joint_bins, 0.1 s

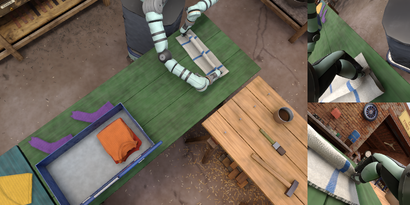R joints 49 46 -8 51 142 -83 -55, 645 -314 33, 25 56 -79, 44 66 61, 2, tips 15 28 105, 19 43 106, 4 43 106. L joints 87 9 -69 103 101 -96 26, 309 -143 38, 13 28 -95, 31 90 31, 0, tips 11 -31 105, 14 -44 105, 3 -43 106. Torso joints 158. Base. Camera 550 -1129 1470, -13 28 -95, 88 47 2

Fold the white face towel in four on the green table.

128 128 128 128 128 128 128 0 128 126 129 128 130 129 128 129 129 128 127 128 128 128 128 128 0 128 130 130 128 126 129 128 127 129 128 128 128 128
